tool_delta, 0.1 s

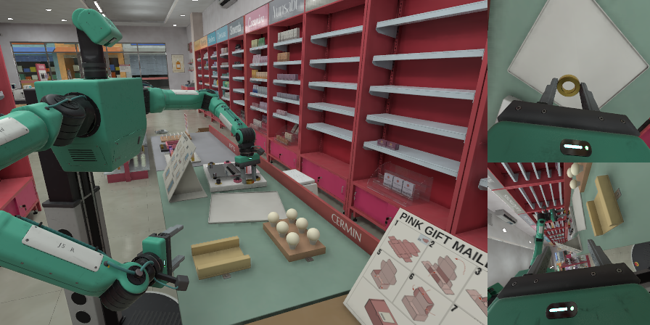R -179 435 671, 30 16 94, -1 99 -16, 74. L 16 495 1279, 7 99 -9, -84 1 -54, 44. Base. Camera 618, -1 30 95, 100 2 0

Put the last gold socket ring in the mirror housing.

R500500500 L448507497500503500490 B500500500
